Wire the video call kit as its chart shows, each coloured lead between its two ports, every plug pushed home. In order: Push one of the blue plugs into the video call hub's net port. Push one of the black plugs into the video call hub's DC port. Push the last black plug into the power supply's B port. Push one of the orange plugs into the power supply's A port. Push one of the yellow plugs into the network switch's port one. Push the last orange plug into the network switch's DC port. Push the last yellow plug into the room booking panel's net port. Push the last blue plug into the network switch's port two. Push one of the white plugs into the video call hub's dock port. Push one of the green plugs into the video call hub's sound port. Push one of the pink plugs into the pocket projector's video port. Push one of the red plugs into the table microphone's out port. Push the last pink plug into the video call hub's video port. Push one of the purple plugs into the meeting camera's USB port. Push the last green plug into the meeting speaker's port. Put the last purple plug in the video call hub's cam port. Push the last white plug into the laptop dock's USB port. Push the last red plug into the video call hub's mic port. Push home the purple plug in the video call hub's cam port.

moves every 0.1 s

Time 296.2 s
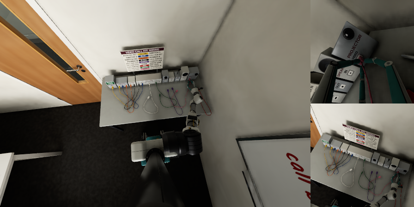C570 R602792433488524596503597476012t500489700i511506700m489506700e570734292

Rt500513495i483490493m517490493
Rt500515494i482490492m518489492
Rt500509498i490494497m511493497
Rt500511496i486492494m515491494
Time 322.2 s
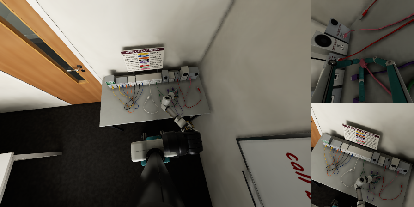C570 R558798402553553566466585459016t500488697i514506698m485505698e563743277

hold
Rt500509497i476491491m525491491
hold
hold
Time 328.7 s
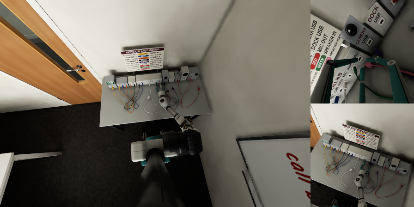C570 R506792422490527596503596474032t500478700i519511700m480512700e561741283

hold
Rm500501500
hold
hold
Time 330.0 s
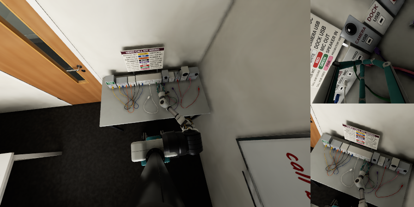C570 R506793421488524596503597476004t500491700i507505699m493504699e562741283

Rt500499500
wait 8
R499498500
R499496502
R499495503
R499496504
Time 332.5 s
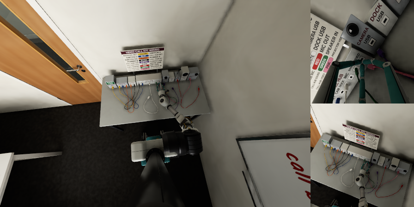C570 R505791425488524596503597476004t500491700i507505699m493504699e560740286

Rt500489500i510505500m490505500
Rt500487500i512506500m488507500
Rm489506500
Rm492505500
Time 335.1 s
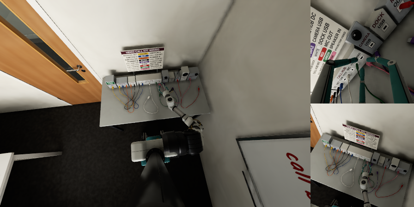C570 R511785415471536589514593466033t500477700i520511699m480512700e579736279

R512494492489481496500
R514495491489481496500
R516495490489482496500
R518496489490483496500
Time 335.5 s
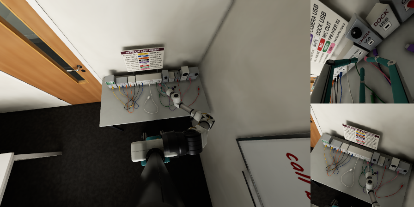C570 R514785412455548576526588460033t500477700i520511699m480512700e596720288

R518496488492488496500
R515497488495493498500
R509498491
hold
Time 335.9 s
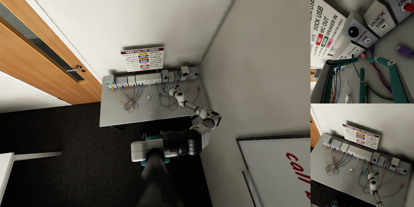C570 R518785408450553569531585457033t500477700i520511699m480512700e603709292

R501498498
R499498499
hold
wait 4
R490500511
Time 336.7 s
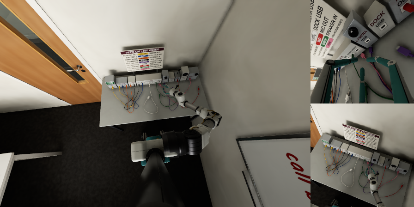C570 R519785408450553569531585457033t500477700i520511699m480512700e604709292

R480502524
R470507538
R466513543
R471521535
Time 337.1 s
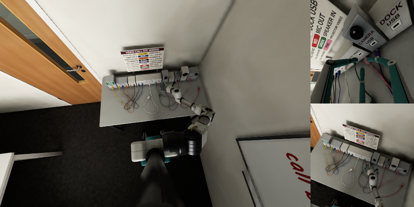C570 R510788420450553569531585457033t500477700i520511699m480512700e594712301

R481527523
R490526511
R496521504
R498512501
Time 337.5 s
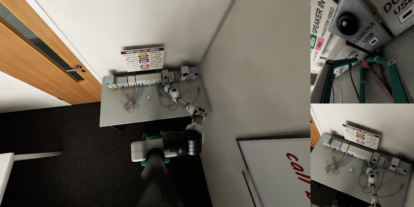C570 R507796425450553569531585457032t500477700i519508699m480512700e583720303

hold
R499504499i501506501
Ri501508502
Ri502510502
Ri502511502
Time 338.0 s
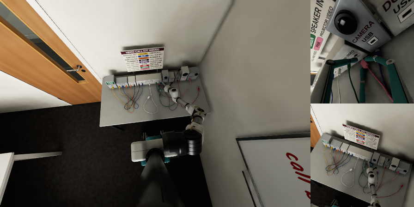C569 R507797426451553569532585457031t500477700i519505699m480512700e581721304

R500503498t500506500i495505501m505497500
R501504497t500511500i495504501m509494500
R501505497t500505500i495503501m505497500
Rt500505500i494504501m505497500
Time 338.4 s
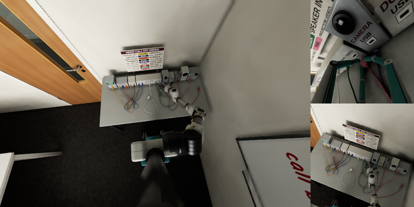C570 R507798425451553569532585457019t500485700i516500699m486508700e581721303

Rt500502499i494506499m504498498
Rt500509497i488503497m511494496
Rt500513495i481499494m518491492
Rt500512495i480499494m519490492
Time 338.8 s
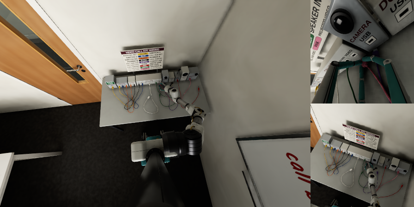C570 R507798425451553569532585457008t500496696i514496698m488504698e581721303

Rt500507497i481500494m518492493
Rt500499501i486504497m513495496
R499499498t500497501i487506497m512496496
Rt500498501
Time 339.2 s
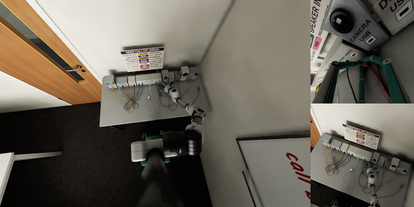C570 R507798425451553569532585457009t500496696i514496698m488504698e581722302

Ri491501498m509497497
R499497498t500501500i496501499m503499499
R499494498i501500500m499500500
R500487497t500499500i501501500m499501500
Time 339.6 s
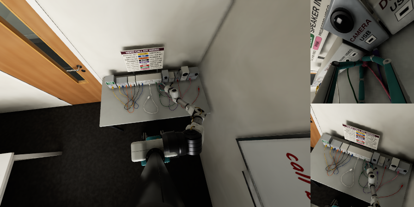C570 R507798424450553569531585457009t500496696i515496698m487504698e581721302

R503481495t500498500i502501500m498501500
R506477490t500491501i504506500m495504500
R509478486t500486502i505511501m493506501
R507484488t500486503i504512502m495505501
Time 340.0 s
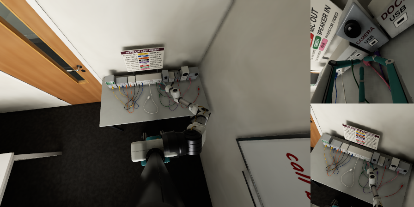C570 R509791421451553569531585457024t500484698i519504698m482509699e588716302

R504490492t500491502i502509502m497503501
Rt500496501
Rt500498500i500502500
R499498499m500501500
Ri500501500
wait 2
R499498500
hold
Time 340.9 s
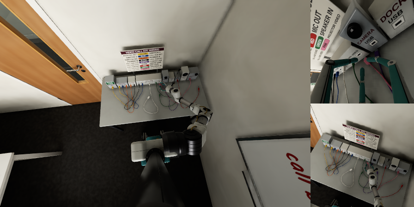C570 R510790420450553569531585457033t500477699i520511700m480511700e591714302

hold
R499498499
hold
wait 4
R502498501498507499500i498499499m502499499
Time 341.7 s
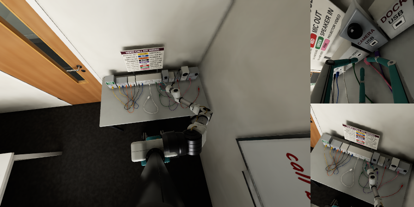C570 R510790420450553569531585457033t500477699i520511700m480511700e591714302

R505498502497513499500t500505499i492496498m507496498
R506497502495518498500t500501500i498499500m501499500e502486513
R506498501494521498500t500503499i496498499m503498499e498488514
R504498501494522498500t500499501i503502501m497501501e493490516
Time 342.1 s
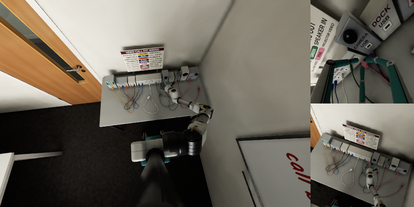C570 R513790422466558574522582447024t500480698i515509699m484509698e592710306

R503500501494522498500
R502500501494522498500
R502500501494522497500
R503500502493522497500
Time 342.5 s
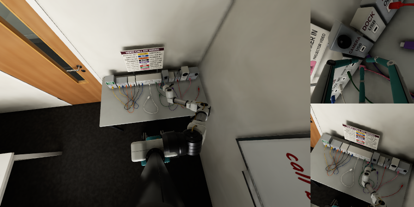C570 R516790423486563576509577437028t500479700i518511699m482510699e588709310

R503502503493522497500
R504508505495519498500
R505513506496514498500
R505516506498508499500
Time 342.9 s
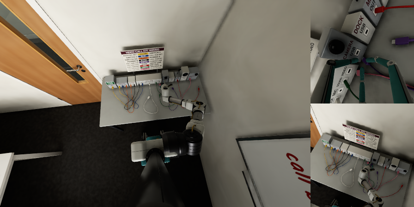C570 R519794425502568573498573432028t500479700i518511699m482510699e580711314

R503514505
R501509503
hold
hold
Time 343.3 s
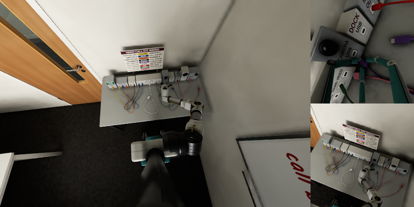C570 R520798426504568573496573432028t500479700i518511699m482510699e577713315

hold
R500500499t500503500i498499500m502499500
Rt500505500i493496500m507497500
R499501499t500505500i496498500m504498500
Rt500505500i496497500m504498500
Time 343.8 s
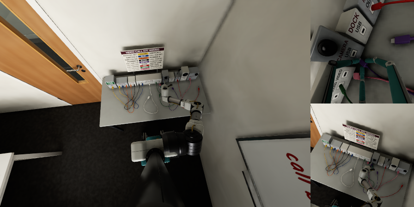C570 R520798426504568573496573432019t500484700i514508700m486508699e576713315

R499500499t500505500i501500500m500501500
R500499499t500504498i494497498m506497498
R505499498500501500500t500507497i488494496m512494496
R509498497t500509496i483491494m516491494
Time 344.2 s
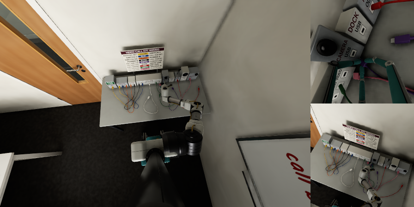C570 R520798426504568573496573432013t500490698i513506699m487506699e577713314

R513498496500502500500m515493495
R514498496t500504499
R513498495
R514498496500501500500
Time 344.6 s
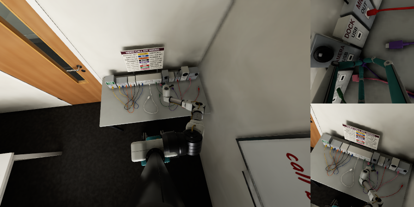C570 R524798425505568573495573432008t500494697i512503699m487503699e580712313

R514498495500502500500
R513498496
R509498496
R505498498
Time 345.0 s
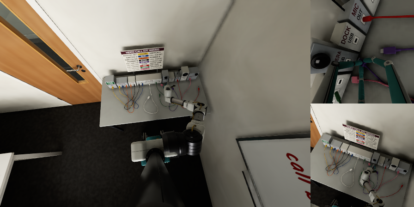C570 R529798424506569573494573432008t500494697i512503699m487503699e583712312

hold
hold
Ri489496496m511497496
Rt500501500i496499499m504499499
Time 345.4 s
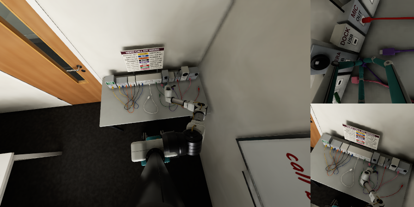C570 R530798424506569573494573432009t500494697i513503699m487503699e583712311

R499498499t500499500i501500500m499500500
Rt500498500i501501500m499501500
Rt500498500i501501500m499501500
Rt500497500i502501500m498501500
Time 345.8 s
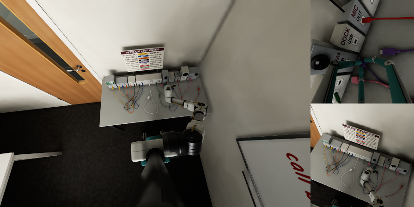C570 R529798424506569573494573432013t500492697i514505699m485504699e583712311

Rt500493501i504503500m496503500
Rt500489502i505505500m494506500
Rt500489502i504505500m496506500
Ri502504500
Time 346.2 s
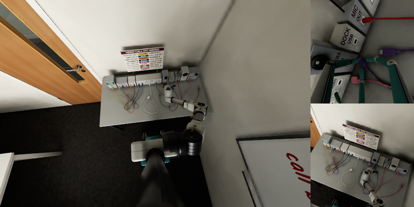C570 R529798424506569573494573432028t500481699i519509699m480509699e583712312

Rt500496501
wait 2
R499496499
R499493499
R499489499
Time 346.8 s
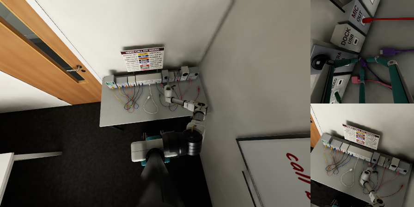C570 R529797424506569573494573432032t500477700i520511699m480511699e583711312

R499485498
R499482494501496500500
R499481490503491500500
R499482487504485501500
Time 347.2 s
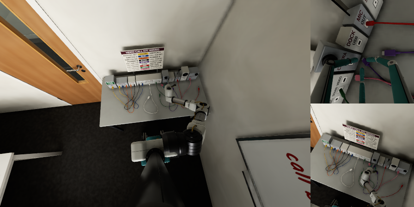C570 R529792422504568574496574432032t500477700i520511699m480511699e587709311

R498486486505481501500
R498488487505479502500
R497491487506479502500
R497492488506478502500
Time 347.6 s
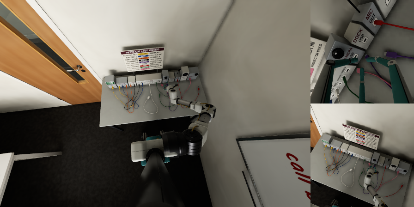C570 R527788419486563576510577437032t500477700i520511699m480511699e597705306

R496494488506478502500
R496495488505478502500
R495495487505478502500
R493496486505478502500
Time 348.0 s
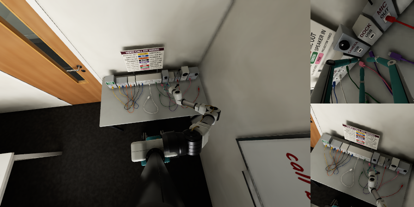C570 R524786415466558574523581446032t500477700i520511699m480511699e602704300

R493496485506479501500
R492497484505483501500
R492497485503488501500
R493497490502493501500
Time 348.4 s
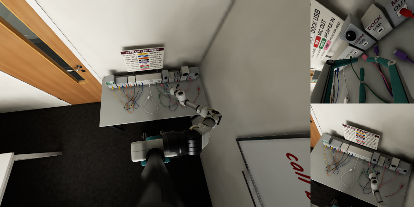C570 R521785410452554569531584456032t500477700i520511699m480511699e604708294

hold
R498498498
hold
hold
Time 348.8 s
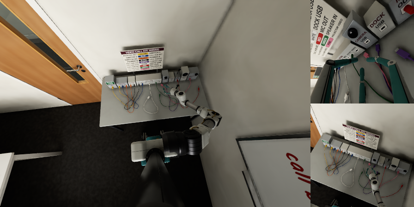C570 R520785408448553567533585458032t500477700i520511699m480511699e604709292

hold
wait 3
R492499510499504499500
R486502522498509499500
R479507533498513499500
